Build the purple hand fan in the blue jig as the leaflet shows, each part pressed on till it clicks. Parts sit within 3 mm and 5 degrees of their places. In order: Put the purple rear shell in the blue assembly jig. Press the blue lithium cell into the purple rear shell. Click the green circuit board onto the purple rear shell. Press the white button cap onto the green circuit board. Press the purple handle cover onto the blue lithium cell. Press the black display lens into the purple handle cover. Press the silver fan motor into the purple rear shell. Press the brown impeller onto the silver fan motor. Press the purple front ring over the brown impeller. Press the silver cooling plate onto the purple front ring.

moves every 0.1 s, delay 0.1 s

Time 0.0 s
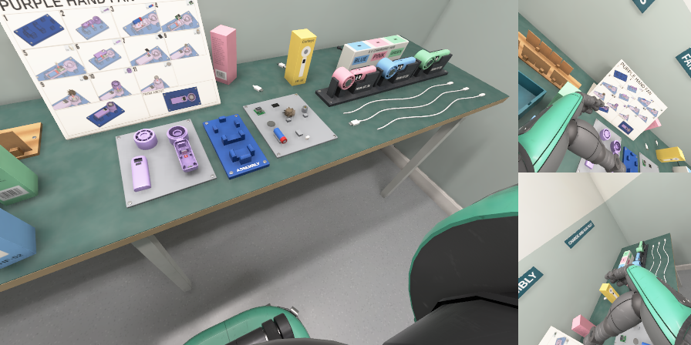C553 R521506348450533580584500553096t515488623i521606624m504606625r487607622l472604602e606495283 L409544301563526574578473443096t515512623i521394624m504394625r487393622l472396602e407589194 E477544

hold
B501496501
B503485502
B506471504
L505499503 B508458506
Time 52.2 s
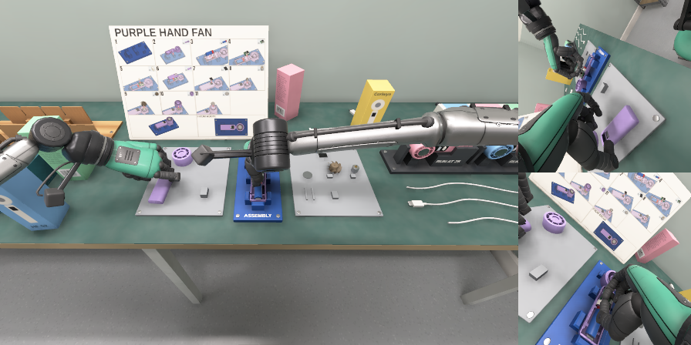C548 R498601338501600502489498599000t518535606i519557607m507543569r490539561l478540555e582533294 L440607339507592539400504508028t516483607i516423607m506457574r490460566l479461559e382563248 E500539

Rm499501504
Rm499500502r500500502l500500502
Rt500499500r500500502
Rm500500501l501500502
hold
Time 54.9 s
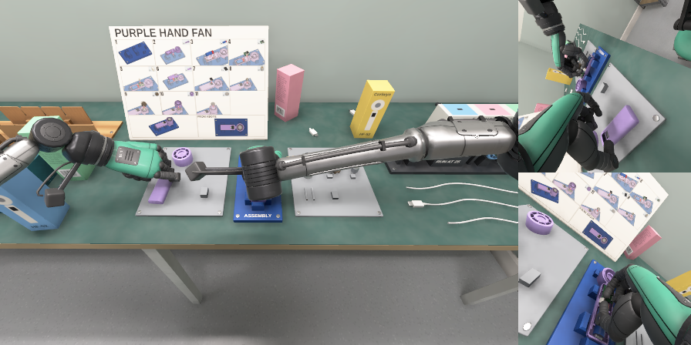C548 R498603338502599515502484599000t518535606i519556607m507543570r490540562l479539556e578535295 L440607339507592539400504508028t516483607i516423607m506457574r490460566l479461559e382563248 E500539

Rm500501498r500501498
R501498500
R501497500
R501495500
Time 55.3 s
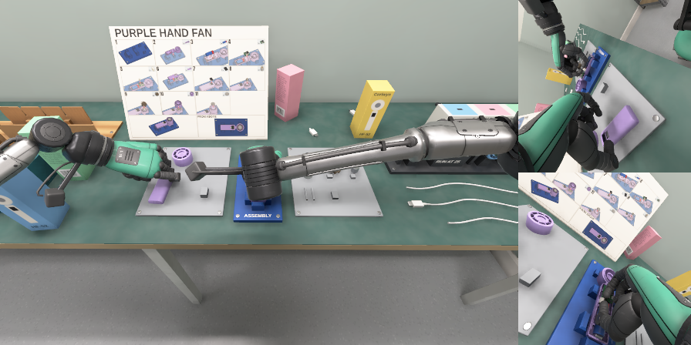C548 R498603338502599515502485599000t518535606i519556607m507544568r490541560l479540554e579535295 L440607339507592539400504508028t516483607i516423607m506456574r490460566l479461559e382563248 E500539

R501494499
R502492499
R502492499
hold
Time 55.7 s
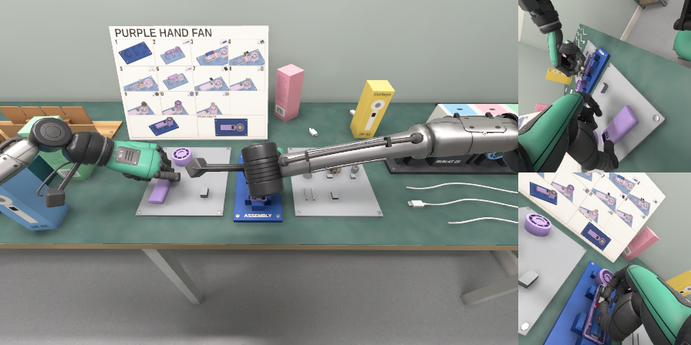C548 R499600337502599515503484599000t518535606i519556607m507544568r490541560l479540554e580533295 L440607339507592539400504508028t516483607i516423607m506457574r490460566l479461559e382563248 E500539

hold
hold
R508499498e506496498
R518499495499500502500e520496492
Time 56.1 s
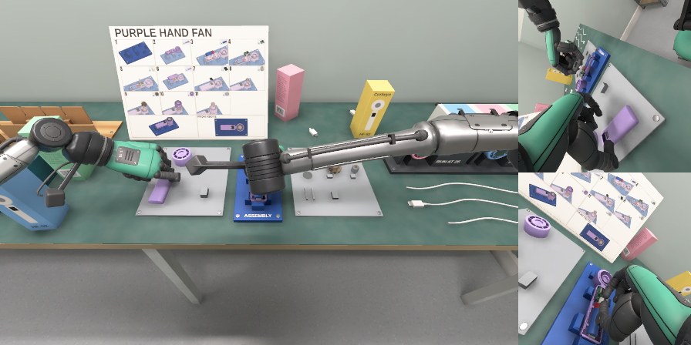C548 R499599337502599515502485599000t518535606i519556607m507544568r490541560l479540554e581533294 L440607339507592539400504508028t516483607i516423607m506457574r490460566l479461559e382563248 E500539

R530499492497499506500e538498482
R540499489494498511500e553499470
R547500488491497516500e565501455
R549500488489497521500e565503442
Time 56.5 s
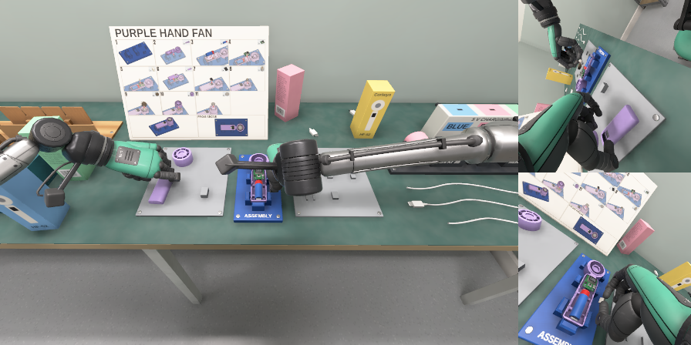C548 R513599333490599509502491600000t518535606i519556607m507544568r490541560l479540554e602532282 L440607339507592539400504508028t516483607i516423607m506457574r490460566l479461559e382563248 E500539

R549501488489497521500e557503436
R547505489491497518500t500503498i500498500e542503440
R540514490494498512500t500504498m500500499e527503454
R531520493497499506500i500497499r499501499l500500499e515504470
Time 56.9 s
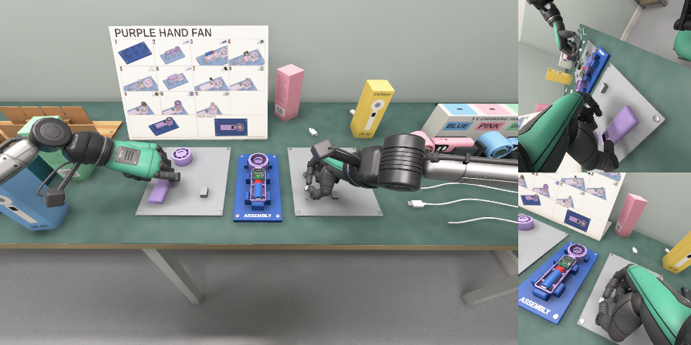C548 R533601328463593495498505600000t518536606i519556608m507544567r490541560l479540554e621534258 L440607339507592539400504508028t516483607i516423607m506456574r490460566l479461559e382563248 E500539

R518522496498500503500t501504498i501496498m500500498r499501498
R508518498t501503499i501497499
R503510499m499500500r500501500
Rm500500502r500500501l501500501
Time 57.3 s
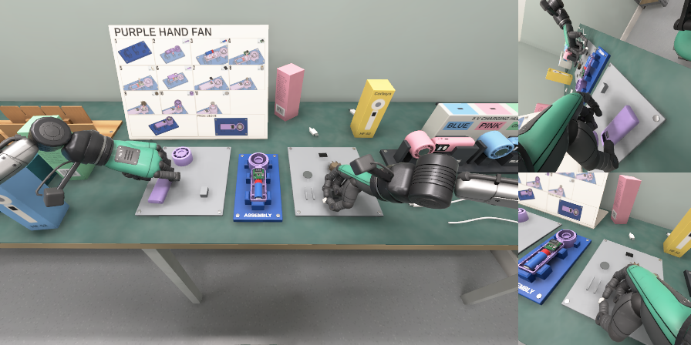C548 R540609325459591492497507600000t518536606i519556608m507544566r490542559l478541553e622535254 L440606339507592539400504508028t516483607i516423607m506456574r490460566l479461559e382563248 E500539

R500500500
hold
hold
R500503500
R500506500t500502499i500498499
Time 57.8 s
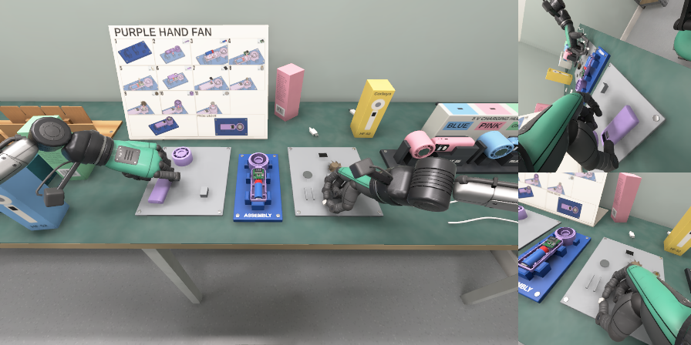C548 R540610326460591492497507600000t518536606i519556608m507544568r490542560l479541554e622536254 L440606339507592539400504508028t516483607i516423607m506456574r490460566l479461559e382563248 E500539

Rt500501500i500499500
R500501500t500499500i500501500
Rt500498500i500502500
Rt500497500i500503500
